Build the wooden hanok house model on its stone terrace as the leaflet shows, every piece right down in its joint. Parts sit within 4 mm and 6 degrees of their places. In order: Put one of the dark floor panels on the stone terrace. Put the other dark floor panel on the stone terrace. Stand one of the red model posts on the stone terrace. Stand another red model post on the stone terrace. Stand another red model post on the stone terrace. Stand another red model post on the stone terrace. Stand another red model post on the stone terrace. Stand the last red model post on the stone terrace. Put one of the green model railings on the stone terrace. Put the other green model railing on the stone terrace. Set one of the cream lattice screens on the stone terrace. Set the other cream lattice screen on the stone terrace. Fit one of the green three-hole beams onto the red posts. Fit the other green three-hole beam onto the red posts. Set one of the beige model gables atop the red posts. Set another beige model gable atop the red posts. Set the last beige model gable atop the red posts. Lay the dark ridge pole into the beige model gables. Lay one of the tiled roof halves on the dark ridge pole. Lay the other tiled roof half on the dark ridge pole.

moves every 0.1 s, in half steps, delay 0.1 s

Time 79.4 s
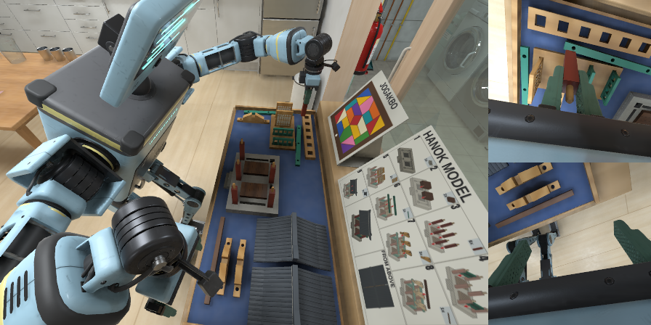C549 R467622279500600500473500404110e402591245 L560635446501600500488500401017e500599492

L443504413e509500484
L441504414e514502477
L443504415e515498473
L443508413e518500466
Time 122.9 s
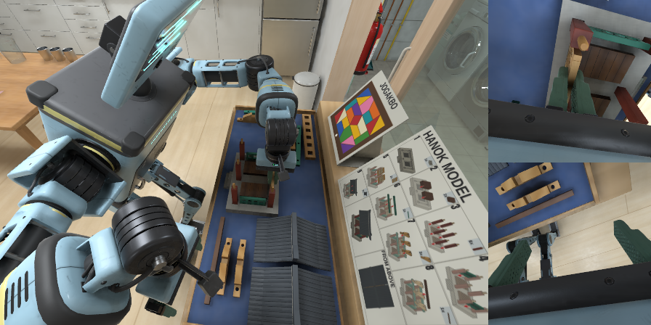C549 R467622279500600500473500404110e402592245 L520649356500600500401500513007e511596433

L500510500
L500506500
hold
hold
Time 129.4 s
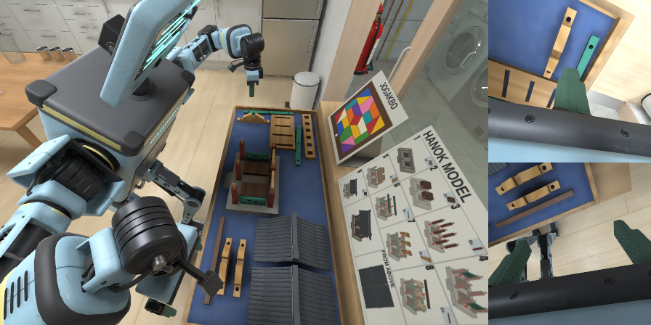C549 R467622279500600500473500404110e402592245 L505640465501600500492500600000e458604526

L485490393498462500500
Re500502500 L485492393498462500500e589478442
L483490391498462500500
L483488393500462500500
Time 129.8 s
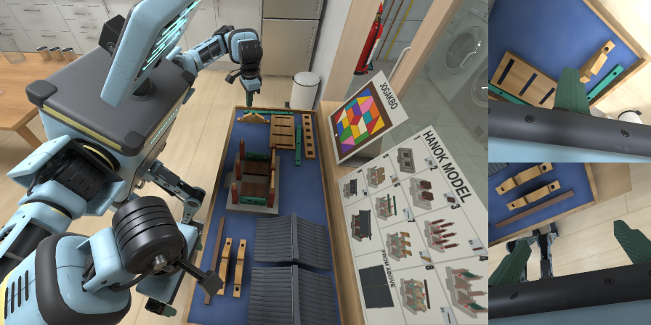C549 R467622279500600500473500404110e402592245 L502637442501600500465500594000e478600516

L485490393500462500500
L487490392498462500500
L485490391498462500500e567470404
L485490393500462500500e557464395
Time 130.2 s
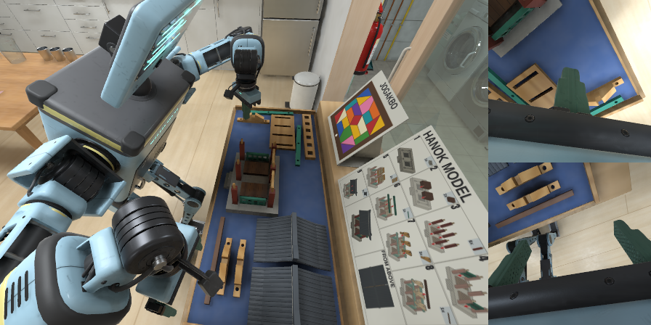C549 R467622279500600500473500404110e402592245 L498635419501600500440500580000e496595497

L486490395500462500500
L485490393498462500500
L485490391498462500500
L485490393498462500500e520472390
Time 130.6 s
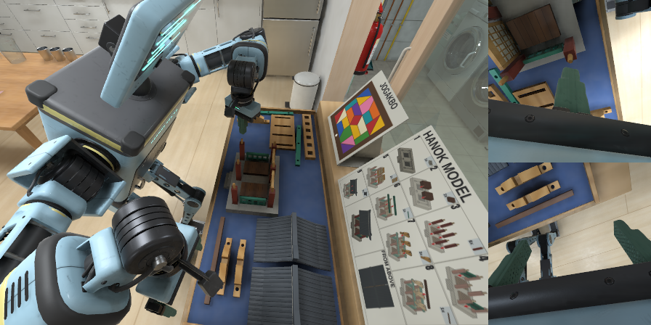C549 R467622279500600500473500404110e402592245 L495632396500600501420500561000e507589474

L486490395500464498500e510470394
L486490395500464498500e502472396
L485490393498462500500
L486490395498462500500
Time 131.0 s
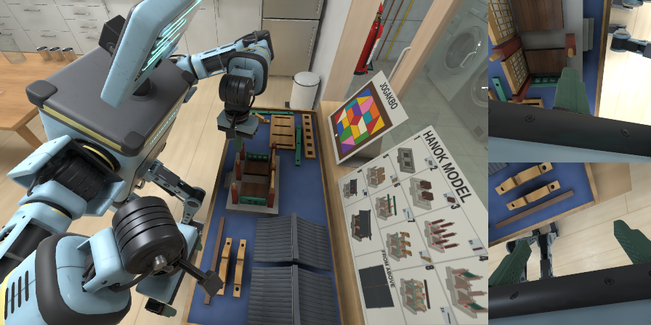C549 R467622279500600500473500404110e402592245 L492630373501600501407500536000e510583450

L488504405498466500500
L488520419498472498500
L495532452500484498500
L498534480498494500500e498510480
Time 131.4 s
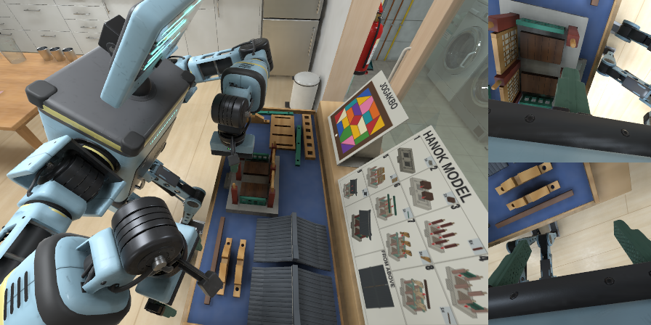C549 R467622278500600500473500404110e402592245 L489632354501600501401501514000e507581430

L501524496498498500500
hold
hold
hold
L501478504
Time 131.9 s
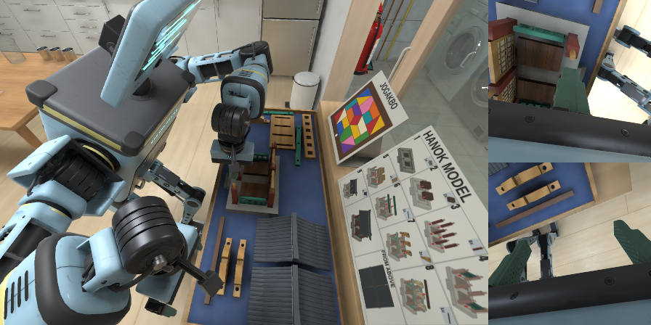C549 R467622279500600500473500404110e402592245 L489636352501600500401501512000e507583427

L502458510500504500500
L505452536500514500500
L511460565500524500510
L513484589500530500507e513498587
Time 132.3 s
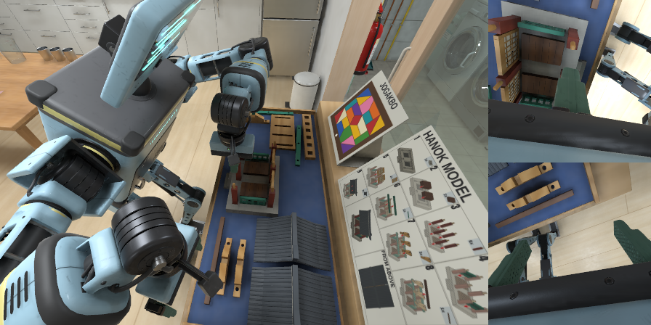C549 R467622278500600500473500404110e402592245 L490629356501600500401501517000e507580431

L515510601500534502508
L516522603500536502500
L516526603502536500503
L514526603502536500500e495530603
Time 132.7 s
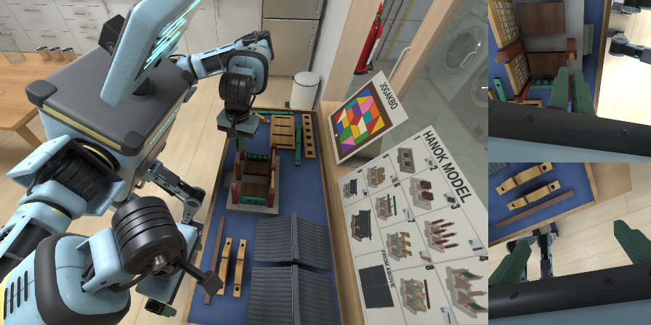C549 R467622279500600500473500404110e402592245 L493629376501600499408501540006e510583451

L514526603502536500500e486526609
L516526603502536500500
L516524605502536500505
L516524603500536500500
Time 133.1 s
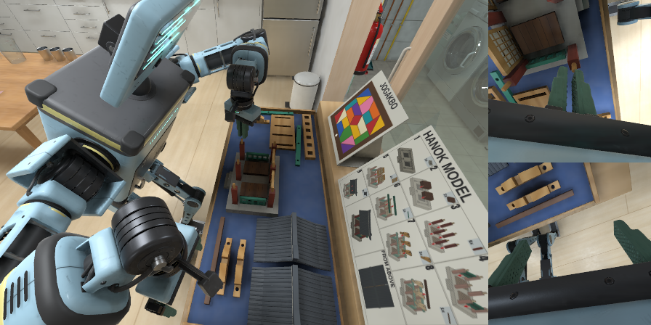C549 R467622279500600500473500404110e402592245 L496635398501600500422501563008e507590474

L516524603500534500500
L514524603502534502500
L516524603502536502504e433522596
L515524601502536500500
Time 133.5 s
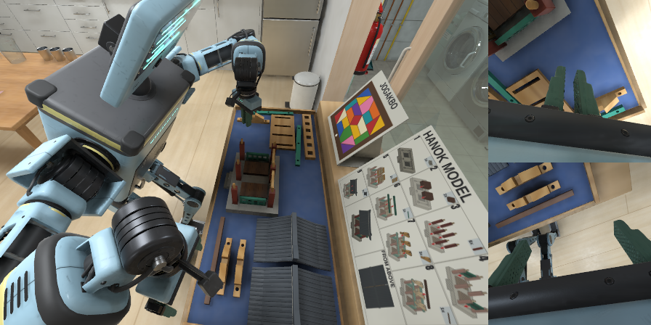C549 R467622279500600500473500404110e402592245 L500640421501600500442501581013e497598497

L515524601500536500500
L515524601500536500500
L516524603502536500505
L516524603502538500500
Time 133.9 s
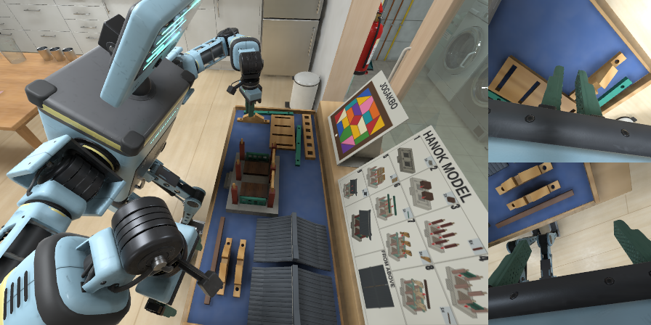C549 R467622279500600500473500404110e402592245 L503645443500600499465501594017e479602515

L515524601500536500500
L515526601500536500500
L515532597502534500503
L511548579502528500500
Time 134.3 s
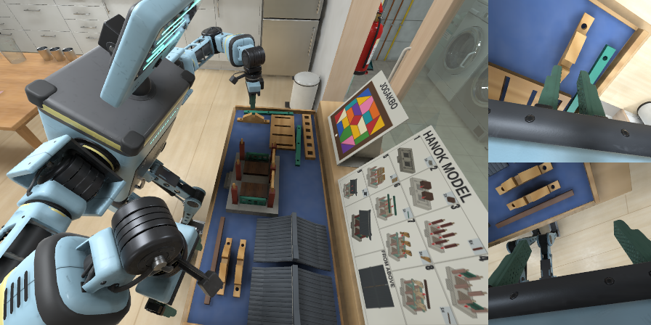C549 R467622279500600500473500404110e402592245 L506651465500600500491500600022e460605526

L509560557500522500500
L504556530
L502542510500504498500
L500522502
